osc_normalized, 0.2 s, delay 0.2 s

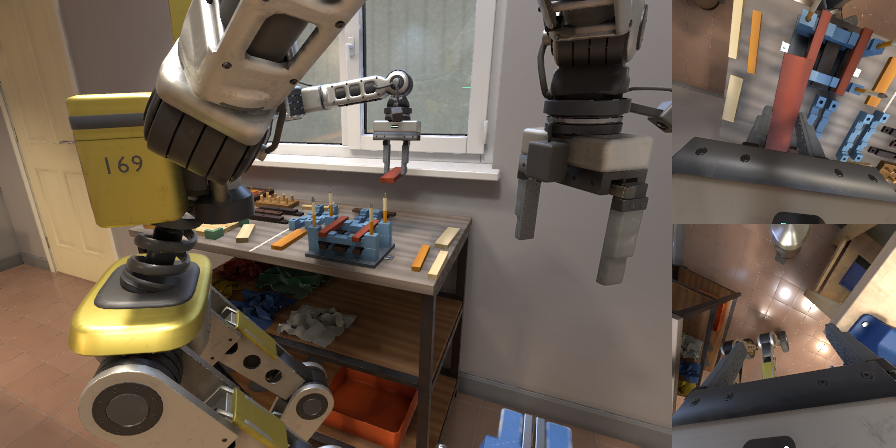R 398 -284 231, 0 0 -100, 0 -100 0, 110. L 440 333 196, -8 -11 -99, -81 58 0, 33. Base. Camera 86 -614 402, 19 93 -33, 98 -21 -4

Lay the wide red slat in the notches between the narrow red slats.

[0.000, 0.000, 0.000, 0.000, 0.000, 0.000, -1.00, -0.237, -0.057, -0.146, -0.011, -0.002, -0.033, 1.00, 0.000, 0.000, 0.000]
